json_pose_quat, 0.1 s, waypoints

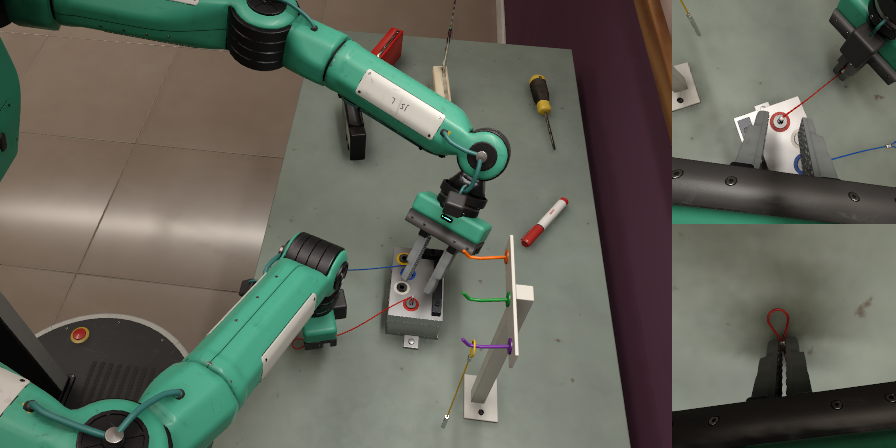R 584 -19 12, -1 0 -100, -30 95 0, 5. L 735 48 113, -32 -56 -76, -87 50 0, 29. Camera 675 -483 924, -8 60 -79, 99 13 0
{"right": {"position": [0.584, -0.019, 0.012], "rotation": [0.005, 0.150, -0.989, 0.001], "gripper": 0.005}, "left": {"position": [0.735, 0.048, 0.113], "rotation": [0.298, 0.472, -0.812, 0.170], "gripper": 0.029}}

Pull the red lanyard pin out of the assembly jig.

{"right": {"position": [0.598, -0.015, 0.022], "rotation": [0.002, -0.025, -1.000, 0.000], "gripper": 0.000}, "left": {"position": [0.736, 0.048, 0.114], "rotation": [0.296, 0.468, -0.816, 0.166]}}
